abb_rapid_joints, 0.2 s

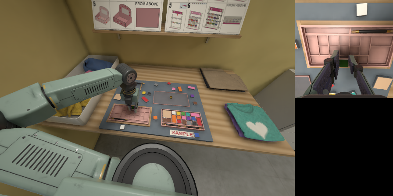R joints -91 109 87 131 74 79 -40, 556 139 856, 1 0 -100, -1 100 0, 23. Torso joints 618. Base. Camera 233 10 1344, 64 8 -76, 13 -99 0
MoveAbsJ [-90.6,109.0,87.0,131.0,73.6,79.5,-39.9], vmax, fine, tool0;
g_MoveTo 23.3;
Set_torso [618.0];
Set_base [0.0,0.0,0.0];

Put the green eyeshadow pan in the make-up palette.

MoveAbsJ [-90.5,108.7,87.6,131.1,74.2,79.2,-39.9], vmax, fine, tool0;
g_MoveTo 0.2;
Set_base [-0.2,0.2,0.0];
